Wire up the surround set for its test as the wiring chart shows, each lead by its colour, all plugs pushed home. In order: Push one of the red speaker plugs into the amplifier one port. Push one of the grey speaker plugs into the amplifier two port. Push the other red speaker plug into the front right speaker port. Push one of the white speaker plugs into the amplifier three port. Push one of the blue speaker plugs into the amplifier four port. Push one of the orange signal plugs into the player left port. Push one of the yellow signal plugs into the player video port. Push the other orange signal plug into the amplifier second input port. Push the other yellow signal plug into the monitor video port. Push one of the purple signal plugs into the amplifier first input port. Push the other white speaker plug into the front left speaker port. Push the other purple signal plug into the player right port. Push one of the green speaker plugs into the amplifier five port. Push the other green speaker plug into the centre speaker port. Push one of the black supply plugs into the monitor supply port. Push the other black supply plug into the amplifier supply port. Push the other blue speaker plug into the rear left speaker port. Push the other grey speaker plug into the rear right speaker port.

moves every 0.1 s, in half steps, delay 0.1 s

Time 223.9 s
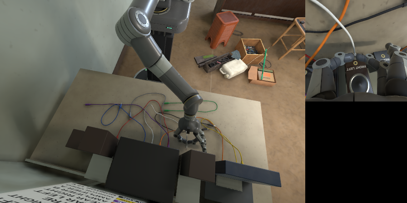C564 R550706281504581441595479478004t500482659i530592677m500509661r470593677e484585361

Ri500514493r500513493
Ri500513492r500513492
Ri500513492r500513492
Ri500513491r500513491
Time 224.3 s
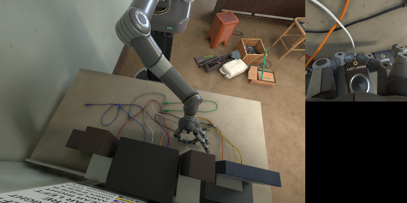C564 R550706281504581441595479478004t500482659i530609669m500509661r470609669e484585361

Ri500512491r500512491
Ri500511491r500505495
hold
hold
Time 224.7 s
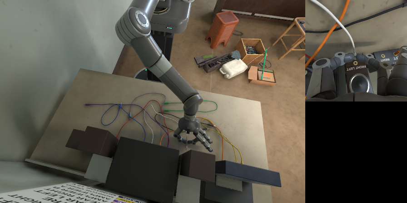C564 R550706281504581441595479478004t500482659i530624657m500509661r470621661e484585361

R499500494
R497500487500502500500
R496498474498504500500
R496496466498504500500
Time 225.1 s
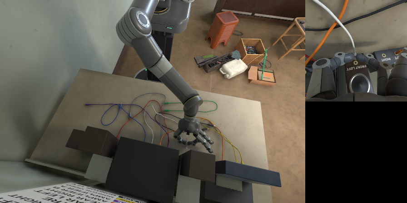C564 R550706279504581441595479478004t500482659i530627655m500509661r470621659e485585361

R495498468
R496498474
R497500485e502508499
R497500493e500508498
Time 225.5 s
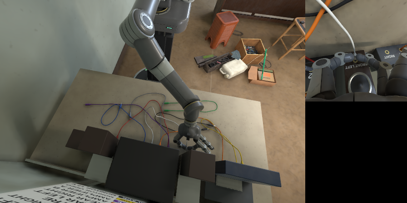C564 R549705272503580441595479476004t500482659i530627655m500509661r470622659e488586360

Re498504500
hold
R500500500
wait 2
R500498498
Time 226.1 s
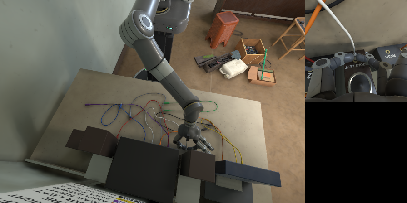C564 R549705272503580441595479476004t500482659i530627655m500509661r470622659e487587360

R499498494
R498498491
R498500491
R496500489500498502500
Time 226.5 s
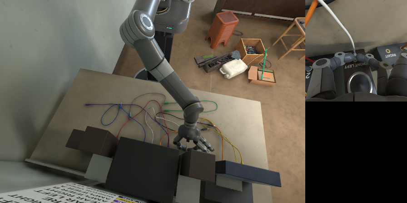C564 R549705270503580441595479476004t500482659i530627655m500509661r470622659e488587360

R495498486498496501500
R495498486498496500500
R495500488
hold
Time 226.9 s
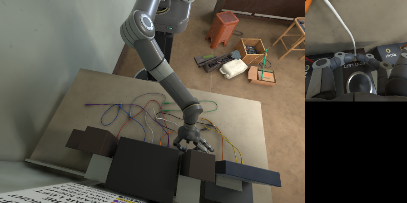C564 R549705269504580440596479479004t500482658i530627655m500510661r470622659e488587360

hold
R497500495t500506497m500491495r500503498
R498502500t500502499m500497499r500501499
R500502502t500499500m500501500r500499501
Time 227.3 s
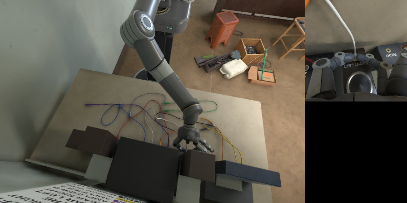C564 R548705268504580440596479479004t500482658i530627655m500510661r470623658e488587360

Rt500498500m500502500
R498504501498496501500t500496500m500504500
R498504501493492503500t500495500m500505500
R500506502489492502500t500498500i500499501m500508500r500501499
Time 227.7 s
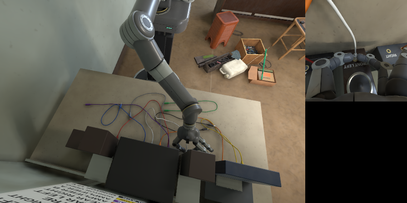C564 R548706269505579439596480481009t500480658i530627655m500512661r470622659e487587360

R500506500487490501500t500501500r500502498
R500506502487488501500i500498501m500503500r500503498
R500506502487490501500i500499501
R500504500490492500500
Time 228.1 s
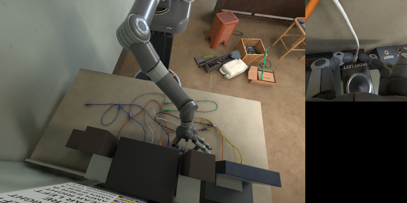C564 R548707269509573433597480491016t500479658i530625657m500518661r470625657e484590361

R500504500492494500500e478522505
R500500500496496501500
hold
R500500500
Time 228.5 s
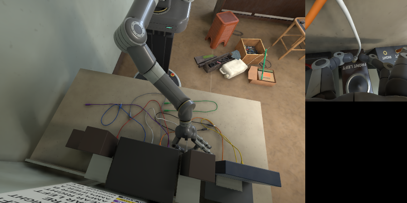C564 R548707269511570430598480495015t500480658i530625656m500518661r470625657e480594362

hold
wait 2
Rt500504500m500495500
Rt500505500
Rm500494500
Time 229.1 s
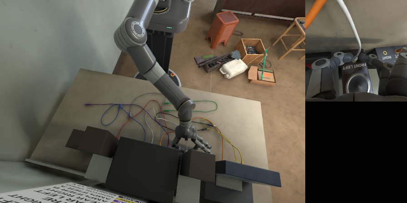C564 R548707269511570430598480495014t500480658i530625657m500517661r470625657e480594362

Rt500504499m500494499
Rt500501499i500499501m500496498
Rt500505496i500496503m500490494r500497503
Rt500510493i500493506m500483489r500493506
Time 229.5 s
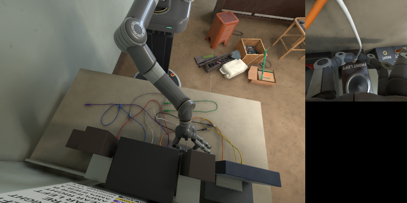C564 R548707269511570430598480495006t500484658i530625657m500513661r470625657e480594362

Rt500512492i500492507m500481487r500491508
Rt500512493i500492506m500480488r500492506
Rt500513493i500492506r500492506
Ri500492506r500493505
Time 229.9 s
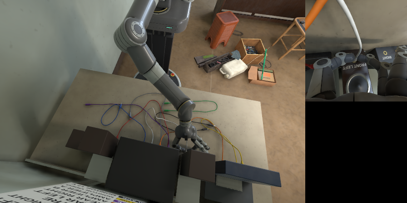C564 R548707269511570430598480495003t500485657i530615665m500511659r470614666e480594362

Ri500492505m500480488
Ri500492505
Rt500514492i500496503m500479487r500501499
Ri500495503
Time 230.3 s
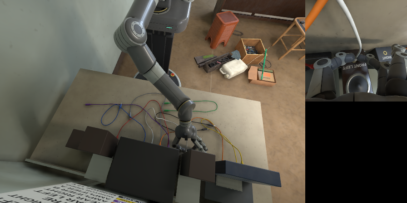C564 R548707269511570430598480495003t500485658i530606671m500511659r470606671e480594362

Ri500496502
R500500498i500501499
R499500496
R498498491
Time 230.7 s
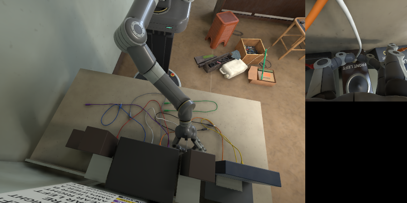C564 R548707269511570430598480495003t500485658i530599675m500511659r470603673e480594362

R497496485
R496496481
R495496478
R493494476
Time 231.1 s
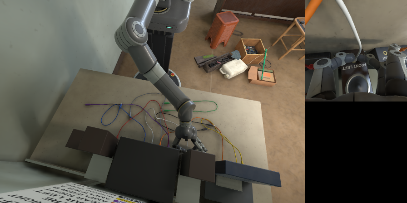C564 R549707268511571430598479495003t500485658i530603674m500511659r470603674e481594361

R493494478
hold
R494494482
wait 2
Rt500512493i500507496m500481489r500504498
R495496486t500504497i500509494m500492495r500513491
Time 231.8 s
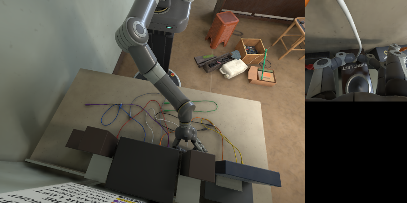C564 R548707267511571430598479495003t500485657i530603674m500511659r470603674e482594361

R496496491t500495500i500516489m500506500r500519486
R497498495500500500500t500491501m500511501r500514489
R498498500t500491502m500512502r500508493e496502501
R502496509t500493501i500505496r500506494e493498503
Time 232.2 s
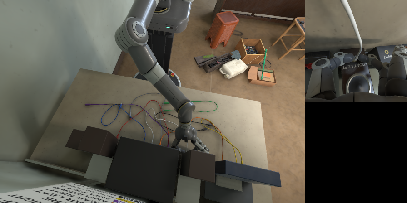C564 R548707266511570430598479495015t500480658i530615665m500518659r470619662e481594361

R505486515t500498500i500505496m500503500e496488501
R503476521i500505496m500499500e489480504
R506466534i500505496e484468506
R505464548i500505495m500499500e482464508
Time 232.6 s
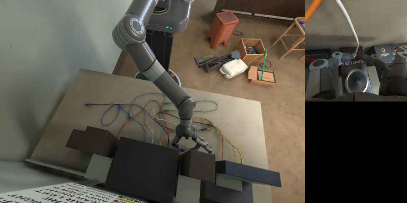C564 R549703270511571430598479495023t500476658i530620661m500522660r470624657e479591362

R496456559502504500500i500504496e474458512
R480450567502508500500i500504496e465452518
R455446567502514500500e461442524
R434444562502520500500e456438531
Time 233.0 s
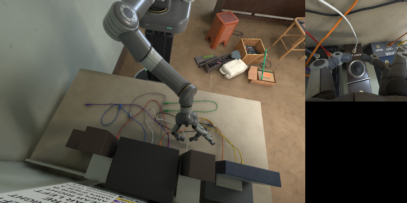C564 R546693284509571430597479491022t500476658i530621661m500522660r470624657e473582365

R418450561503522503500e457438535
R406458558503524503500e456440539
R400464556504526501500i500505496e455446543
R398472558504528501500e459450544
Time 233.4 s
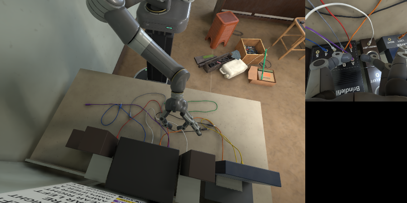C564 R527682297497572431595480475022t500476658i530621660m500522660r470624657e463569373

R396476558504528501500e460452546
R394480555506528501500i500501499e462456548
R391484552505528503500e464460549
R389486550503528503500e466462549
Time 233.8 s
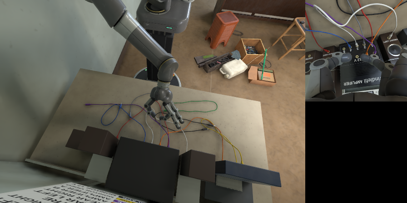C564 R504677310483574435588481456022t500476658i530625656m500522660r470624657e453559384

R389490550504530501500e465466551
R388494549504530501500e469470552
R388500545504528501500e471474551
R387502543504528499500e472480549
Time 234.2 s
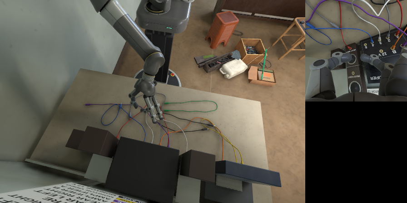C564 R480676321470576442576483438022t500476658i530625656m500522660r470624657e445551396

R387506543504528499500e472484549
R386510541504528499500e475490545
R386512537504528501500e474496541
R387516535504528499500e475502537
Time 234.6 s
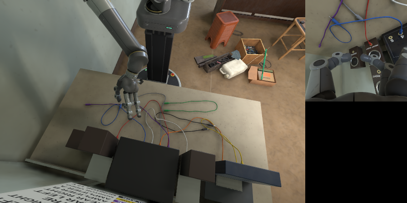C564 R454677331459578452561484423022t500476658i530625656m500522660r470624657e438548407

R387522533504528499500e476508533
R388524531504528499500e477512529
R386528529504528499500e478518525
R387532525502526499500e476524521
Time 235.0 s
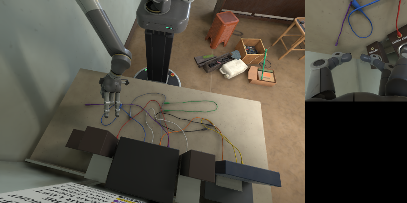C564 R429682338451579464543486411022t500476658i530625656m500522660r470624657e432549415

R394538524502524499500e476530515
R403540520502522499500e477534509
R416542517502520499500e481538504
R427542512500518498500e484540500
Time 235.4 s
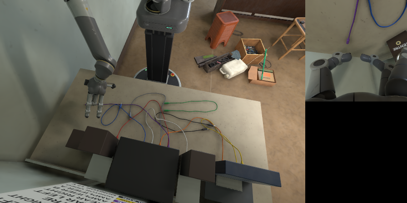C564 R406691343447581475526487404022t500476658i530625656m500522660r470624657e427556418

R445536507500514500500e486536499
R459530507500510500500e488530497
R475518502500506500500e492520498
R487510501
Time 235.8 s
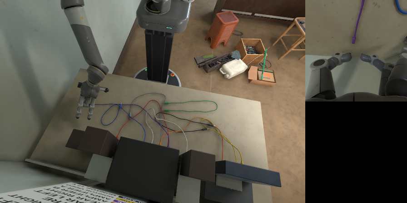C564 R394699345445581481516488402022t500476658i530625656m500522660r470624657e424564418

R496504501
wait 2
R500500500
hold
R502508500500504500500
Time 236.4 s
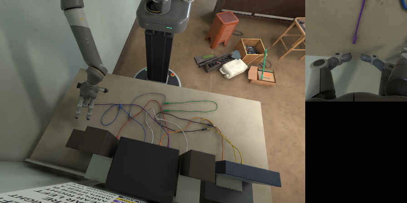C564 R393700345445581481516488402022t500476658i530625656m500522660r470624657e423565418

R504520499500508500500
R505538497500512500500
R503550495500516500500e501548469
R505550495500512500500e500548475
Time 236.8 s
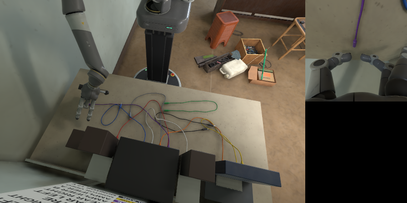C564 R394704345444581484510488401022t500476658i530625656m500522660r470624657e423569415

R504538499501506502500e500536484
R502522500
R500512502500502500500
hold
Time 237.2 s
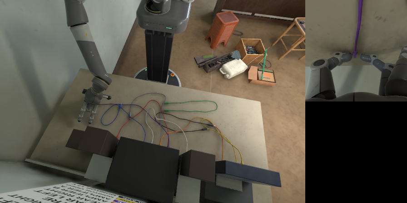C564 R395713344443581488504488401022t500476658i530625656m500522660r470624657e423577411

R500502500
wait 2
R502504499t500505500m500495500
R502508499
R502508499m500495500
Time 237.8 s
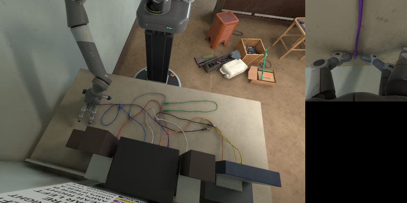C564 R394713345443581488504488401021t500477658i530625656m500521660r470624657e423578410

R502508499m500495500
Rt500502501m500495500
Rt500502501m500495500
Rt500503501m500495500
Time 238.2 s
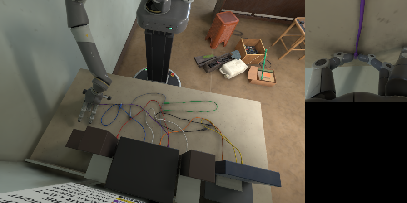C564 R395714345443581489504489401010t500481657i530625656m500514660r470624657e423578410

Rt500504501m500495500
Rm500498500
Rt500501499i500499501m500496497r500499501
Rt500502499i500496503m500494496r500498502
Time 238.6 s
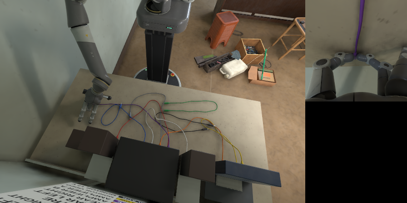C564 R395714345443581489504489401005t500483658i530625656m500511661r470624657e423578410

Rt500504498i500495504m500492495r500497503
R503506497i500494505m500492496r500496504
R503504497i500493506m500491495r500494505
R503502497t500506498i500493506m500490495r500493506
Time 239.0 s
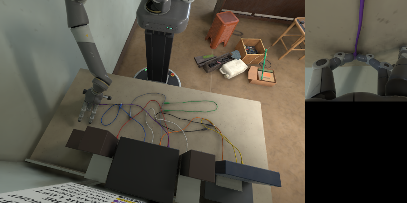C564 R395714345443581489504489401005t500482657i530621660m500511660r470622659e424578410

R502494499i500493505r500492506
R500484500t500507497i500496503m500489494r500493505
R500464500t500507496i500496503m500488493
R507446497t500508496i500495504m500487493r500494504e503458513
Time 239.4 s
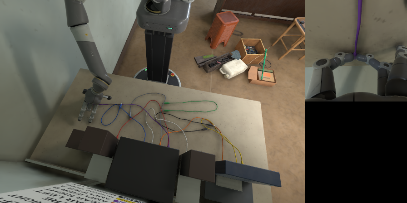C564 R395712344443581488504488401004t500483658i530614665m500510661r470613666e424576410

R522434493500496500500i500493505m500486492r500492505
R538430488500492500500m500487493r500492505
R564434480500488500500r500492505e523440497
R587440473500484500500t500509495i500496502m500485491r500493504e527448492
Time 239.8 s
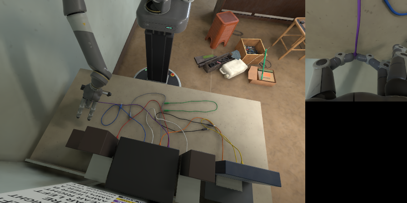C564 R400699343443581486507488401004t500483658i530609670m500510661r470605671e426565412

R600450470500482500500t500510494i500496502m500484490e528456484
R607460466498480500500t500511494i500496502m500482489e530466476
R611468465498478500500i500496502e531472472
R613474465500478500500t500512493m500481488e533480467
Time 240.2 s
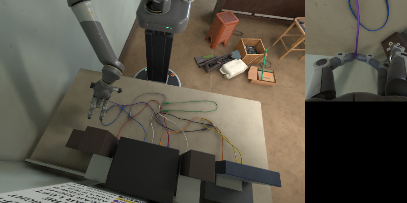C564 R421687336446581477521486403004t500483658i530604672m500510661r470599675e432555409

R613478465500478498500i500497501m500480487e533484465
R613480465499476498500i500496502m500482488r500499500e535488463
R614482463498476500500t500509495i500495502m500486492r500497501e534494461
R615486466498478500500t500508496i500494503m500488493r500497501e534500459
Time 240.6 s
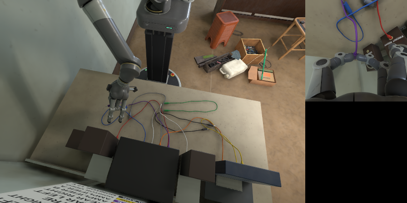C564 R446682328452581467538485408004t500483658i530600674m500510661r470598675e440551402

R617490464500478498500i500496502r500497501e537504457
R616492464500476498500e539506456
R614494463499476498500e542510454
R615496466499478498500e542514454
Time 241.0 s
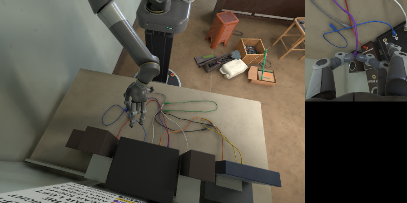C564 R472679320459581459553485417004t500483658i530595676m500510661r470595676e448551392

R616500464499476498500e544520453
R616504464499476498500e546522453
R613506465498476500500t500508495m500487492e546526455
R615508466499476498500e549530456
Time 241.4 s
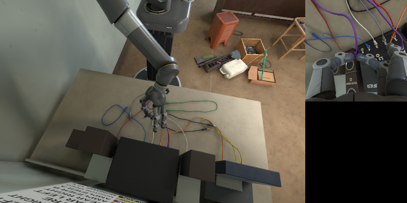C564 R498679312467581452567484427004t500483658i530595677m500510661r470595676e458555381

R616508464499476498500m500488493e549532458
R615512466499476498500t500509495m500486492e551536459
R613516465499478498500t500510494m500484490e552538461
R613518465499476498500t500512493m500482488e554542463
